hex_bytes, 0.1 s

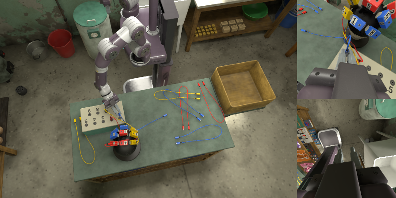R -304 1197 1288, 0 100 0, -20 0 98, 26. L -188 1271 469, 41 70 -58, -82 1 -58, 11. Base. Camera 1446, 1 91 41, 100 -1 0

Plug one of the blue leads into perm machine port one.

8047FC7FF800800800B907F980680C800800800FFF800800800
